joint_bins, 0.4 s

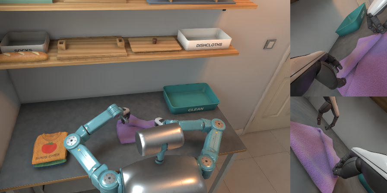R joints 110 44 -78 134 49 -88 73, 548 -114 847, 20 0 -98, 95 24 19, 0, tips 13 42 124, 21 45 124, 4 53 127. L joints 111 37 -73 102 71 -70 31, 639 89 873, 8 -5 -100, -82 57 -9, 28, tips 14 -25 124, 22 -68 126, 3 -68 126. Torso joints 81. Base. Camera -370 258 1950, 74 -21 -64, -22 -97 7

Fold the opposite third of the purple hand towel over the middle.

128 128 128 128 128 128 128 0 128 128 128 128 128 128 128 128 128 128 94 131 56 159 133 50 71 129 127 129 127 129 127 129 128 127 128 128 128 128
